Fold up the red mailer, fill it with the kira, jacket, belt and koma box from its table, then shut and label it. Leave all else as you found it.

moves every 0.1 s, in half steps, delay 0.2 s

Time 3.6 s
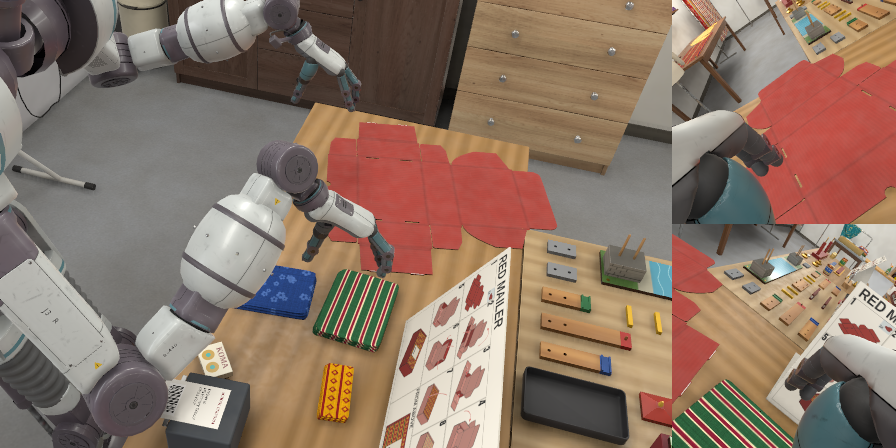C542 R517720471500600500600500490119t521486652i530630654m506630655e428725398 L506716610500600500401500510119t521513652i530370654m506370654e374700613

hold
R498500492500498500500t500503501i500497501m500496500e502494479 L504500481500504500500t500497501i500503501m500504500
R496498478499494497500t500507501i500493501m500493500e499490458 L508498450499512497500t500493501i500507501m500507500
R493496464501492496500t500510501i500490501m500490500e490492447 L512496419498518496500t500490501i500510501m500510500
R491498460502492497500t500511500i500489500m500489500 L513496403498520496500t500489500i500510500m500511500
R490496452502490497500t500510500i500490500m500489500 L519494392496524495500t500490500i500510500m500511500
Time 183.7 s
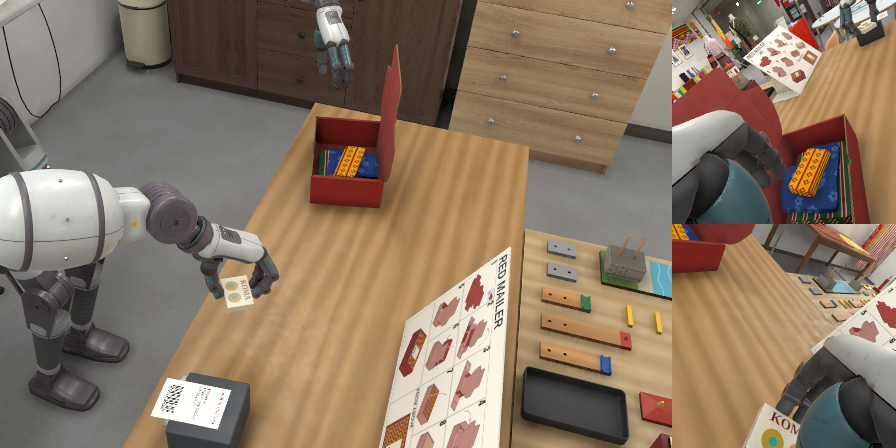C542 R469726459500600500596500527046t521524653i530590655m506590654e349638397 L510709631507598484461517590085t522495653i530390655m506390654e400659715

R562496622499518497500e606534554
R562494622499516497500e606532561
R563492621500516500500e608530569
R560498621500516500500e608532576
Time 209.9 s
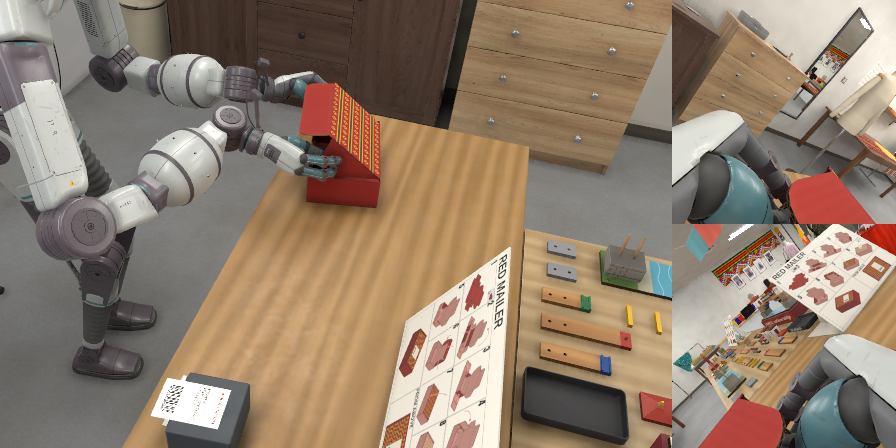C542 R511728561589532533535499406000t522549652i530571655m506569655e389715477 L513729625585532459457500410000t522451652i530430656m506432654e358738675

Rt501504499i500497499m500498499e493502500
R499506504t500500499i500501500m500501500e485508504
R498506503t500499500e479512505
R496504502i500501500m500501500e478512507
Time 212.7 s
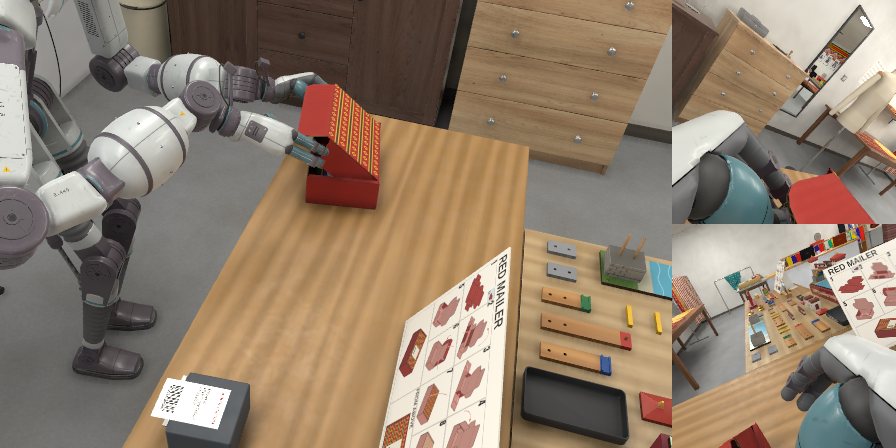C542 R494707548553562557575498433090t521502653i530613655m506613655e376684444 L513729624585533459456500410000t524451652i530430656m506432654e358738675

R538476572479456527500
R544484591479456527500
R548490600480458525500e633500567
R546492602480458525500
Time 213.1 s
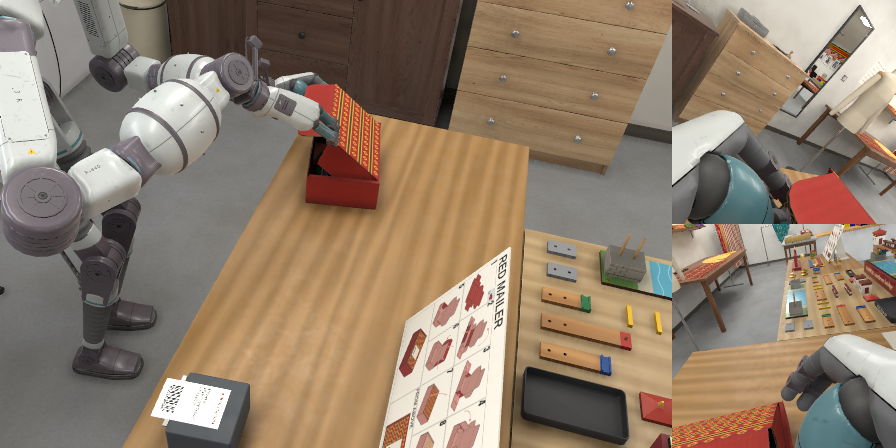C542 R499701559523577559590506458090t521502653i530613655m506613655e393674443 L513729624585533459456500410000t524451652i530430656m506432654e358738675

R544492603480458525500
R541496599483460525500
R533514579486468517500
R521536554490478510500
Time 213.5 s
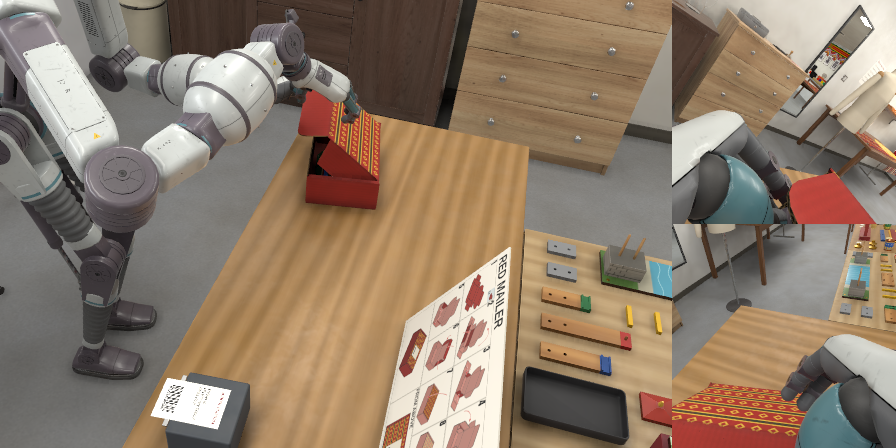C542 R506700580492586550597519484090t521502653i530613655m506613655e420674459 L513729624585533459456500410000t524451652i530430656m506432654e358738675

R509550526494490505500e518510527
R503552507e500514507
R500544500501500498500
R498542499
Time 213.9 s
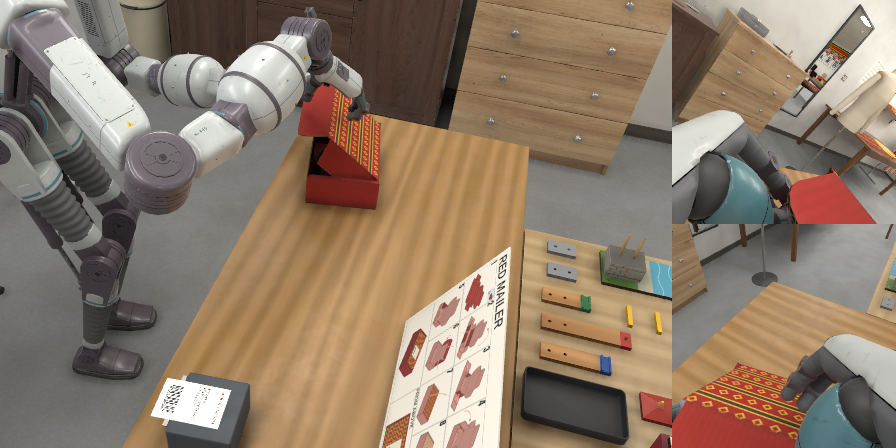C542 R510707589478588542597526496090t521502653i530613655m506613655e433674471 L513729624585533459456500410000t524451653i530430656m506432654e358738675

R498524499
R498516499500500500500
hold
Rm498499501
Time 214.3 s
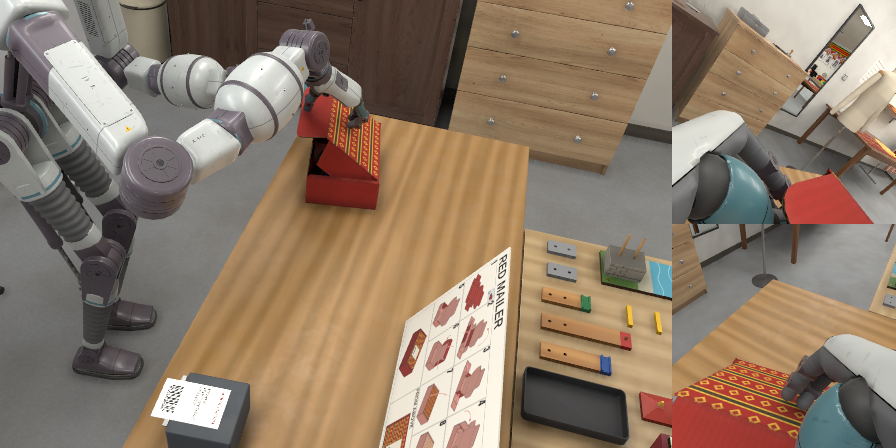C542 R510712589480588543597523496091t521502653i530613655m507614654e431677471 L513730624585533459456500410000t524451653i530430656m506432654e358738675

Lt503487495i500511496m500503498
L501498498t501495499i500504499m500501500
Rm498499501 L498496499t500501500i500499500m500499500
Rm498499501 L496496499
R496508499 L496496499t500501500i500499500m500499500
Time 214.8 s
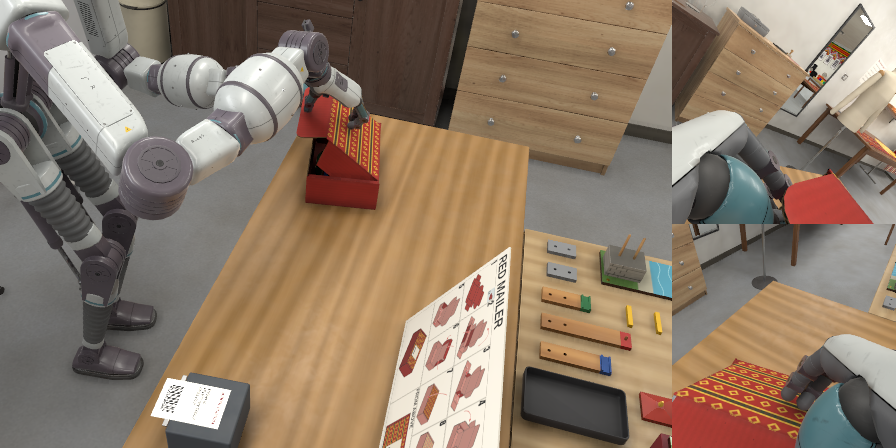C542 R510713589481588543597523497091t521502653i530613655m507614654e431677471 L513730624585533459456500410001t523452653i530430656m506432654e358738675

Rm498499501 L496498499m500499500
L496500499t500503500i500498500m500497500
L494500498500502500500t500507500i499493499m500493500
L494500498t499511500i499485499m500490500
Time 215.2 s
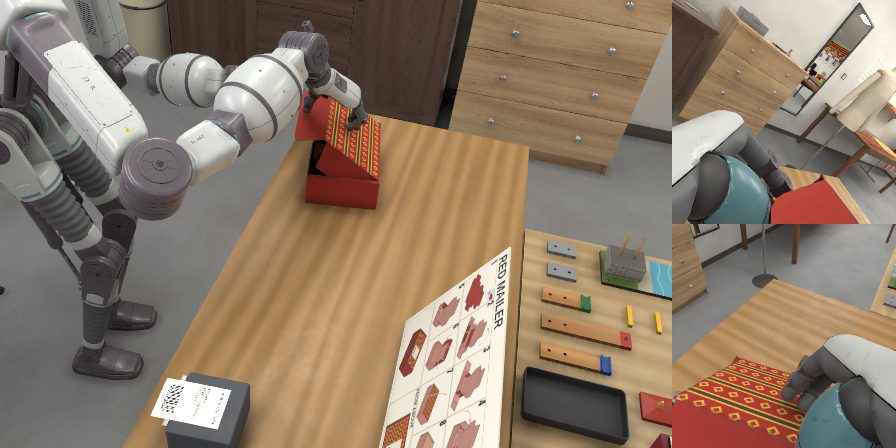C542 R510713589480588543597523497090t521502653i530613655m505613655e431677471 L512729624584533458456500410004t523453653i530427657m506430654e357738675

Rm499499500 L494500501t499513500i500489498m500489500
L494500501t499513500i500491499m500489500
L487500501t499512500i500494499m500489500
L476498500t499512500i500491500m500489500
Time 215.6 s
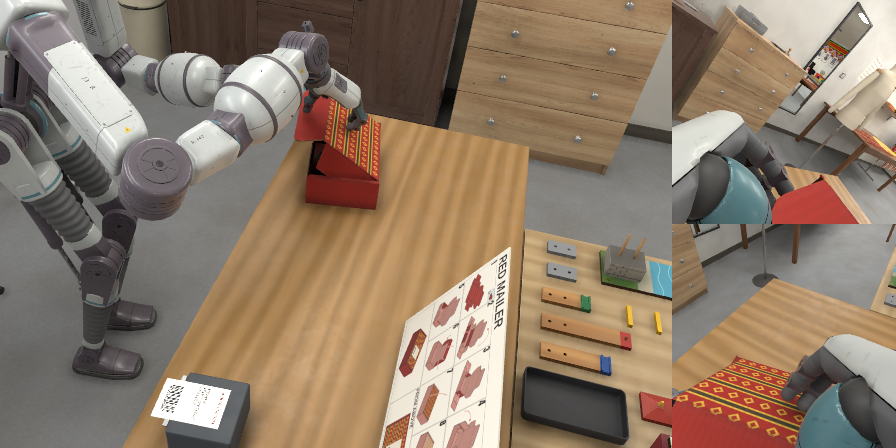C542 R510713589480588543597524497090t521502653i530613655m505613655e431677471 L511729624584533457455500411028t522465653i529415655m506419654e356738676

L453498504t499512500i500490500m500488500e458494515
Rm500499500 L438496513t500512500i500489500m500488500
L441486544t500512500i500489500m500489500
R498502499m500499499 L457478573503502499500t500512500i500489500m500489500e455474576
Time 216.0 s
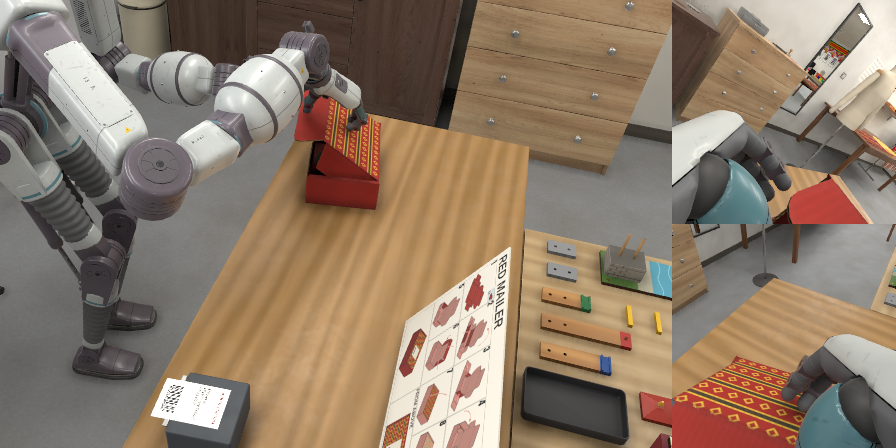C542 R510713589480588543597524497090t521502653i530613655m505613655e431677471 L504729624584533457455500411055t521480653i530405655m505405654e351737677

R498502499499502502500 L481472581509512497500t500512500i500489500m500489500e483458617
R500502500 L499478569518524495500t500512500i500489500m500489500
L514484543526534494500t500511500i500489500m500489500
L524490521532538493500t500508500i500491500m500491500
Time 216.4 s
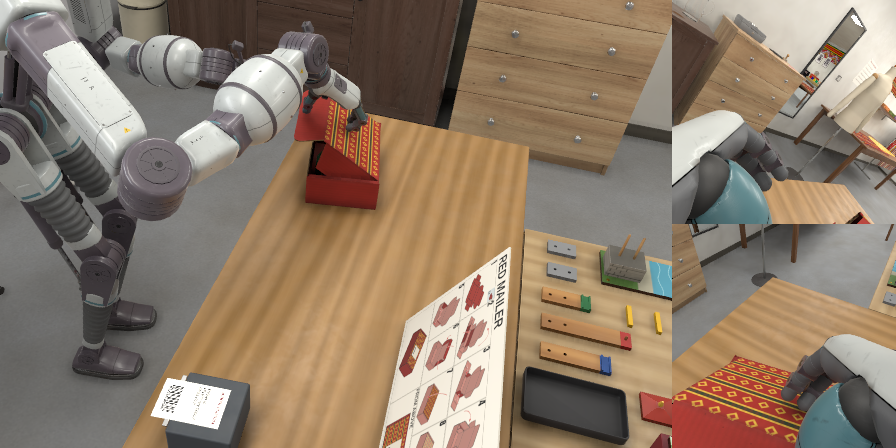C542 R509714589480588543597524496091t521502653i530613655m506614654e431677471 L496724637582534454450504413083t521494653i530391655m505391654e342732692

L529492508533540491500t500504500i500495500e556430616
Rm500498501 L530494506533540491500e562422611
L528494505533540491500e567416604
L530494506533542491500e571412595
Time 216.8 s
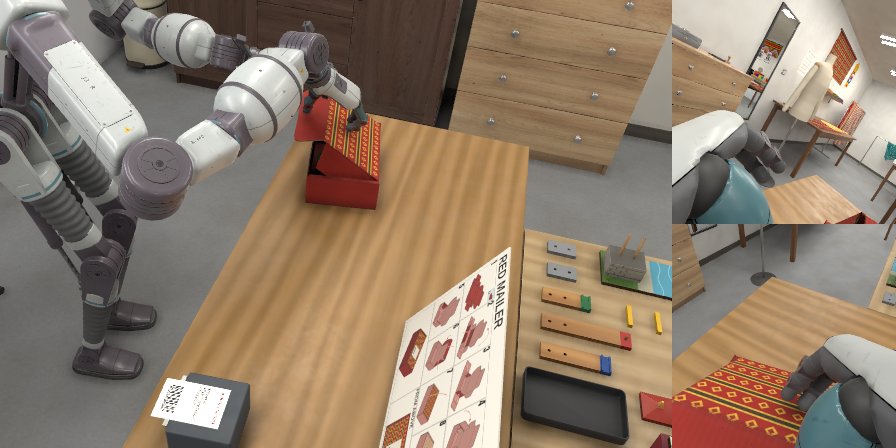C542 R510714589480588543597524496090t521502653i530613655m506614654e431677471 L501722641570541442430524432103t521504653i530381655m505381654e349719717

L528494505534542492500
L528494505534542492500
R498502499 L529492503533540494500
L527494504531538494500
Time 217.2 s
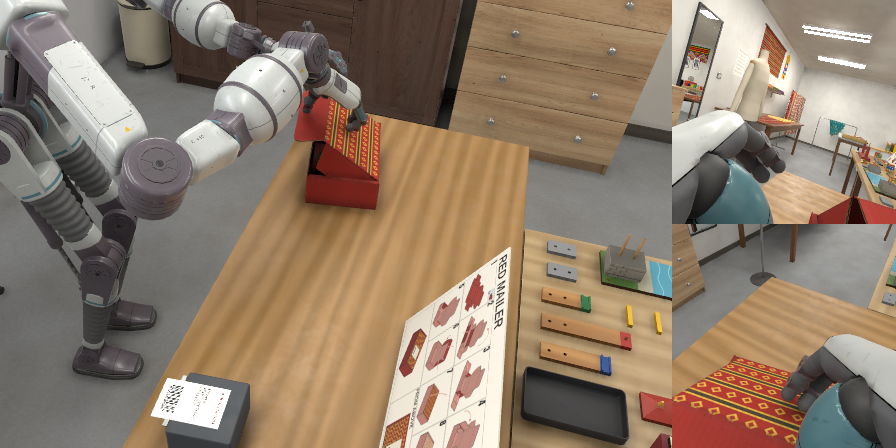C542 R510713589480588543597524496090t521502653i530613655m506613655e431677471 L506721642556552436417542462103t521504653i530381655m505380654e363702736

Rm500499500 L519494504519526496500
hold
hold
L498500499
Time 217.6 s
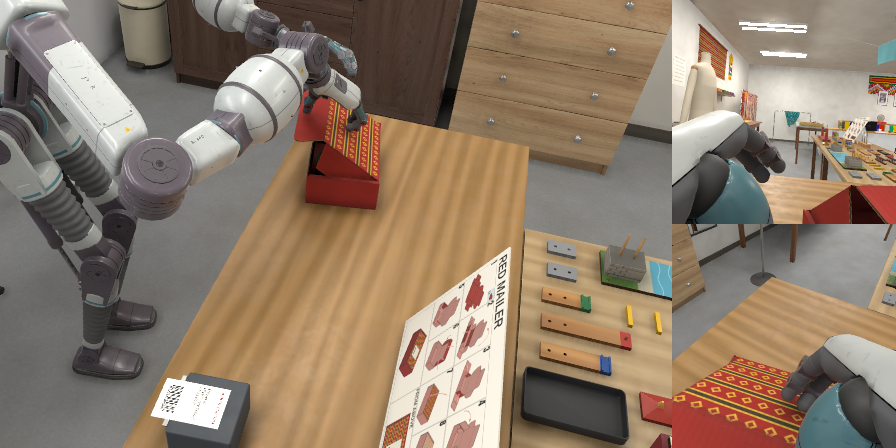C542 R510714589480588543597524496090t521502653i530613655m506613655e431677471 L510720643544562435414549489103t521504653i530381655m505380654e377685747

R500500500 L501500498501502498500
L510498500509512497500
L517496500519522494500
L522492503523528494500
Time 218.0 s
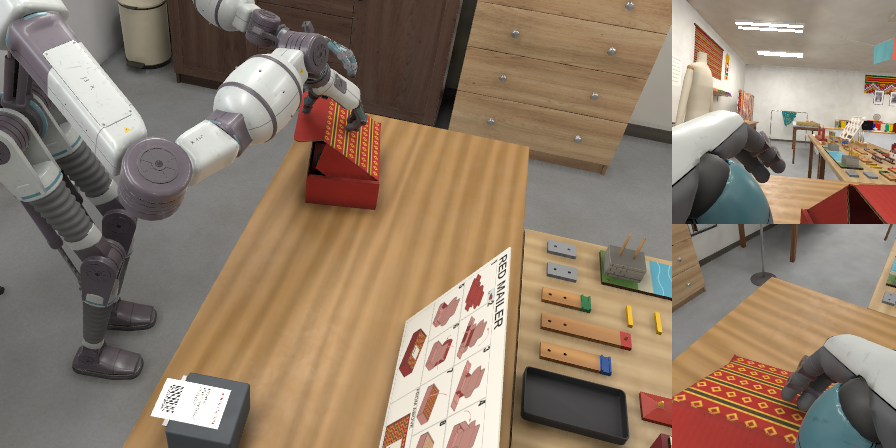C542 R509714589480588543597524496090t521502653i530613655m506613655e431677471 L510720643543562435414550490103t521504653i530381655m505380654e377684748

R500502500500502500500 L518498502522526496500
L518496502519524496500
L514496500518524495500
R498500499502500501500 L516494501518522495500
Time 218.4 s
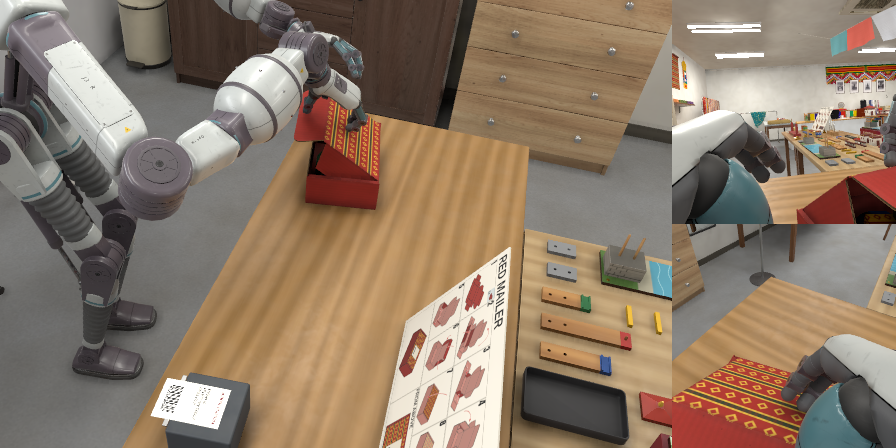C542 R510714589480588543597524495090t521502653i530613655m506613655e431677471 L513720643535570438416553513103t521504653i530381655m505380654e388672752

L514496500517522497500
L513496502518520498500
R500502500 L515494503519520496500
L516494501519522496500
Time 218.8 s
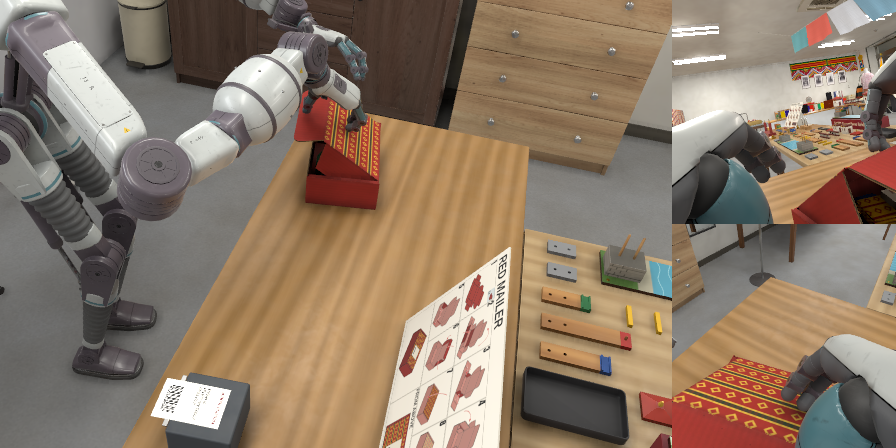C542 R510713588480588543597524495090t521502653i530613655m506613655e431677471 L516719643528577442421553532103t521504653i530381655m505380654e398660753

L517496500521526495500e550446491
L519494501522528496500e544454489
L519496501525532495500e551452482
L524490500529536493500e560442476
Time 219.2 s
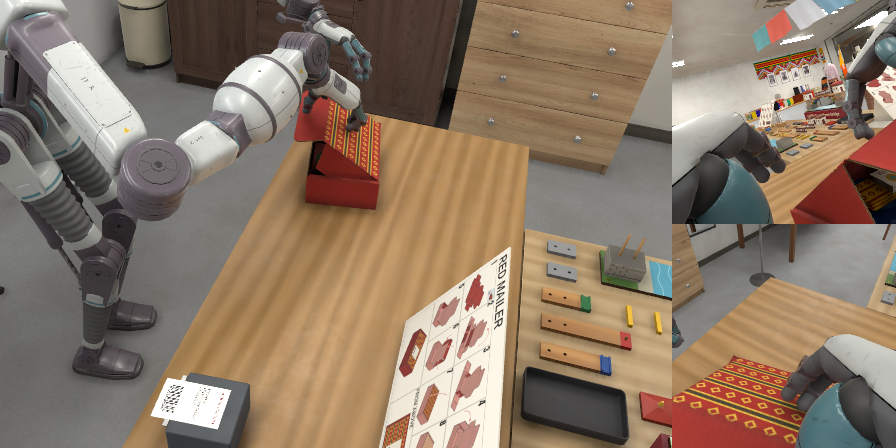C542 R510714588480588543597524495090t521502653i530613655m506613654e431677471 L519718644522583449430550551103t521504653i530381655m505380654e408647753

L530494492533538494500e573444465
L535496480535540495500e579450455
R501500498 L542498456534540497500
L549500429529538500500
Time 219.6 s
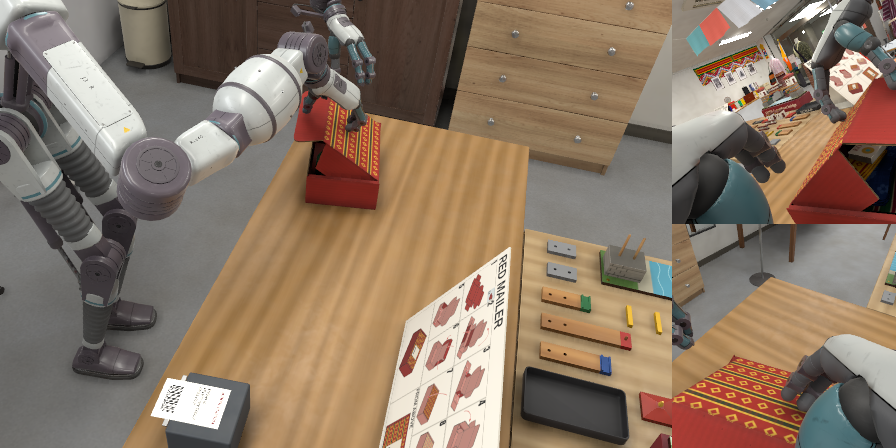C542 R509714589480588543597524495090t521502653i530613655m506613654e430677471 L524718644515592463448539576103t521504653i530381655m505380654e420638748

Rm499500500 L552504407525532505500
L552504395522526507500
L550504391518522505500
R498500499 L549506390517522507500
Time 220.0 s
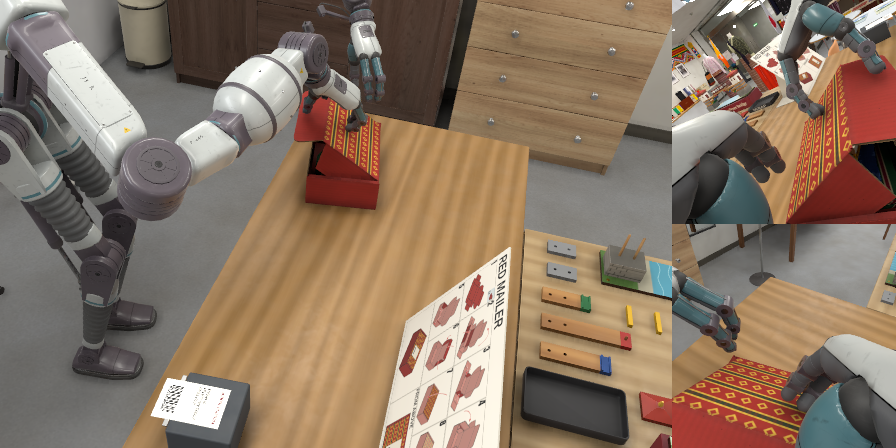C542 R510714588480588543597524495090t521502653i530613655m506613655e431677471 L533718630506597478469522593103t521504653i530381655m505380654e440631732

L547506392517522507500
L549506390517522507500
Rm501500500 L545514395515522506500
L542522400515520506500
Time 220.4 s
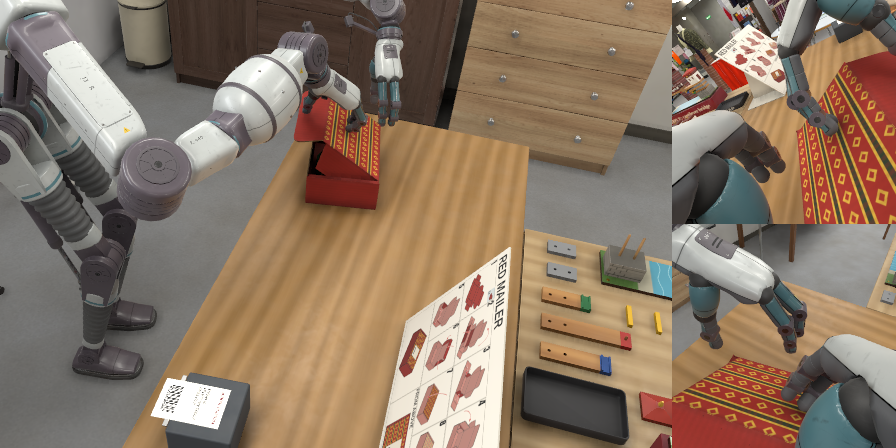C542 R509713588480588543597524495090t521502653i530613655m505614655e430677471 L543720608498599490484510598103t521504653i530381655m505380654e459629707

L526542426512514503500
R500500500m500499500 L508562452507508500500
L492578483503504499500
L485578497
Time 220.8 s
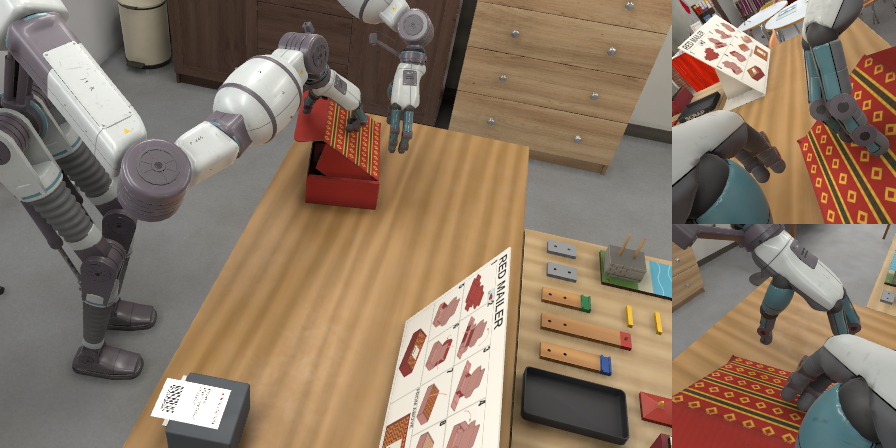C542 R510714588480588543597524495090t521502653i530613655m506614654e430677471 L550726591493600500497500600103t521504653i530381655m505380654e471634678

L483564503
L483550503
L489530502
hold
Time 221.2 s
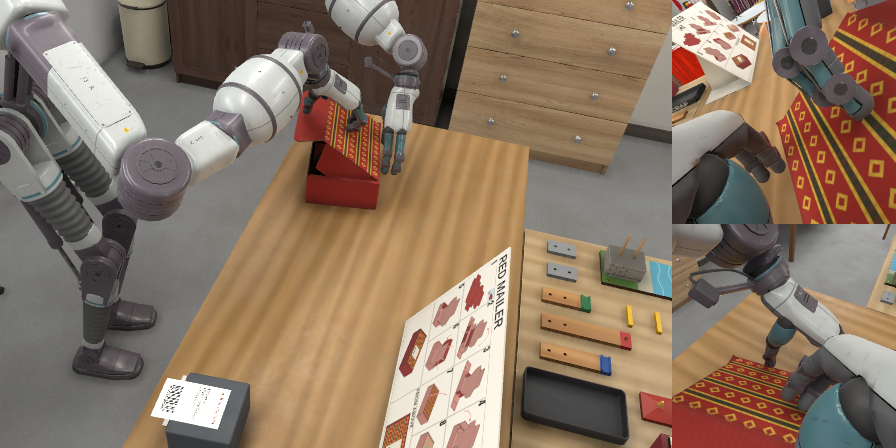C542 R510714588480588543597524495090t521502653i530613655m506613654e430677471 L548740590493600500498500600103t521504653i530381655m505380654e471643673

Lt502499500
hold
L498502499t503499500
hold
Li501500500
R497502501 Lt503499501
hold
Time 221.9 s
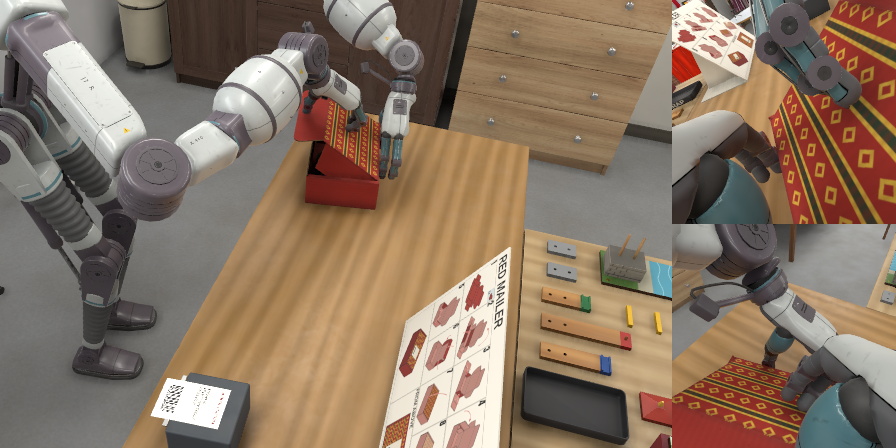C542 R510714588480588543597524495090t521502653i530613655m506613654e430677471 L547743590493600500498500600103t520504653i529381655m505380654e470644674

Lt504499501
hold
Li500500499
R500504500499502497500t500502500i500498500m500497500
R497512501499502484500t500506500i500495500m500494500
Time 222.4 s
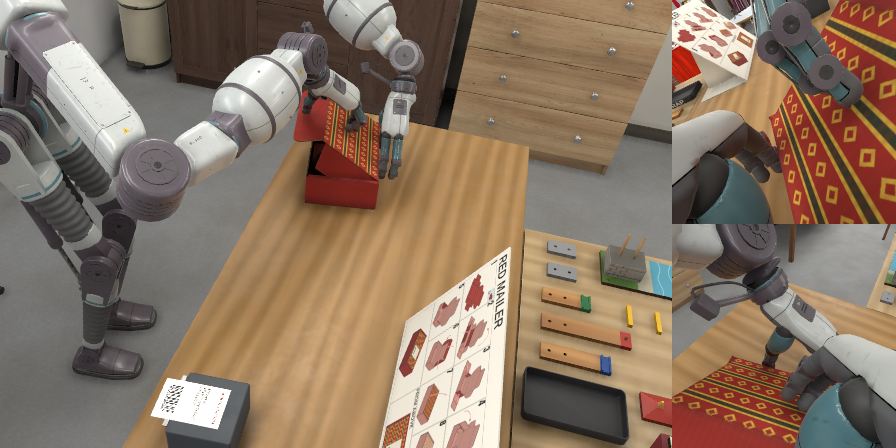C542 R509714588480588543597524495090t521502653i530613655m506613654e430677470 L547743590493600500498499600103t521504653i530381655m505380654e470644674

R493520500498500472500t500509500i500491500m500491500
R488522499499500463500t500511500i500490500m500489500
R490522500498500460500t500511500i500490500m500494500 Li500500501
R493522500498500460500i500496500m500495500
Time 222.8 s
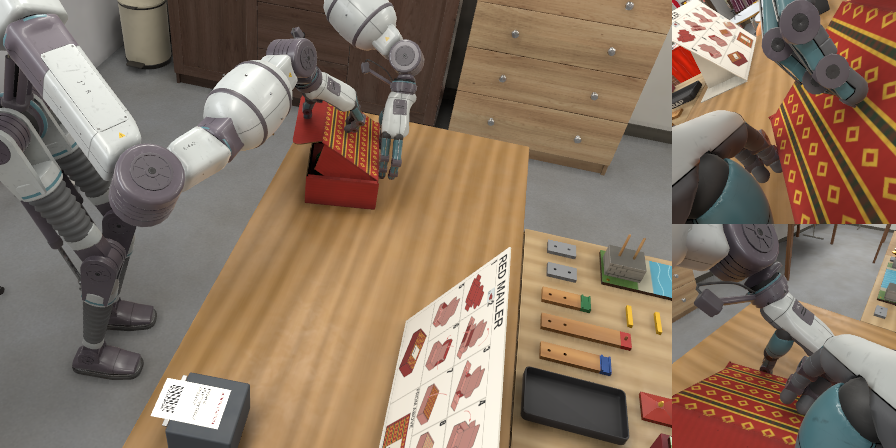C542 R509716588492590542599511494079t522507653i530607655m506607654e427679469 L547743590493600500498499600103t521504653i530381654m505380654e470645673

R497520501499500463500t499500500i500500499m499500500e458532491
R499520502499500466500t500503500i500499500m500499500e461530493
R502516501498500467500 Lt503498500
R503514499498500472500t500505500
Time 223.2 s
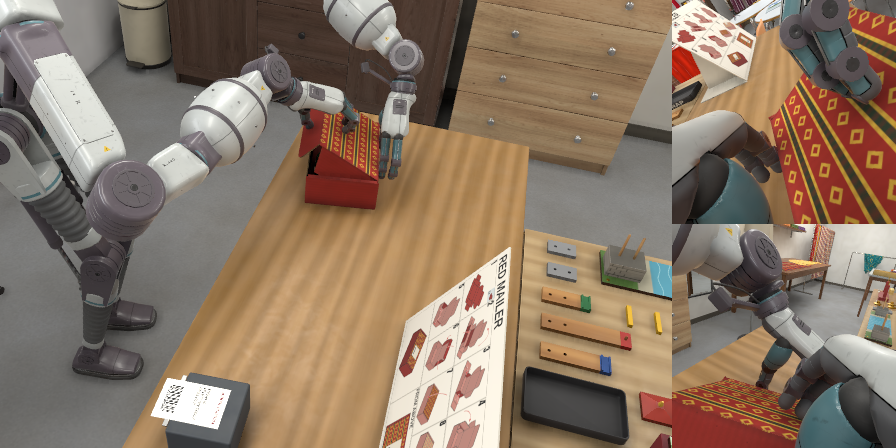C542 R509720588516590541599485494070t522511653i530601654m506602654e418686466 L547743590493600500498500600103t521504653i530380655m505380654e470645673

R506510499498500474500i500499500
R513508499500500476500
R517510497500502478500 Li499500500
R514508497500502486500
